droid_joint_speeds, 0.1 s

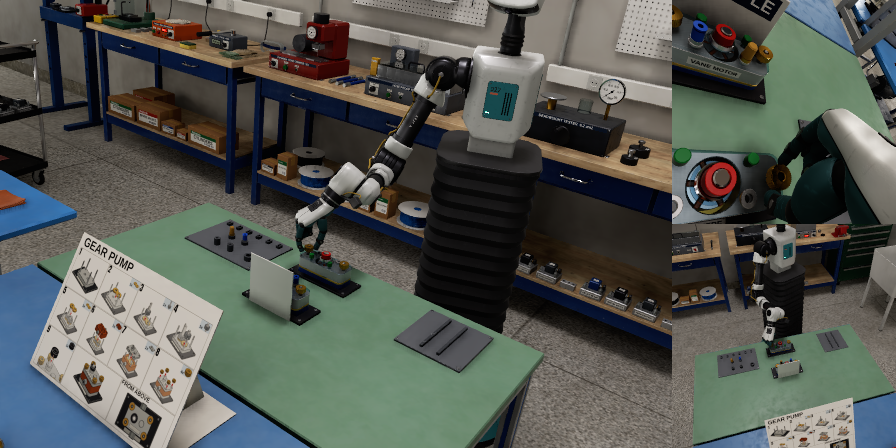R joints 6 22 94 -9 -78 54, 445 -441 80, -2 -2 -100, 61 -79 0, 17, tips 14 24 124, 15 67 126, 6 45 62, -10 43 56, -22 42 51. Torso joints 451. Base. Camera 1978 -22 905, -88 -20 -43, -26 96 9

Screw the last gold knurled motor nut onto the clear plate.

[-0.20, -0.02, 0.30, 0.02, -0.06, 0.10, 0.83, 0.000, 0.000, 0.000, 0.000, 0.000, 0.000, 0.000, 0.000, 0.020, 0.000, -0.006, 0.026, -0.003, -0.008, 0.024, 0.000, 0.000, 0.000, 0.00]
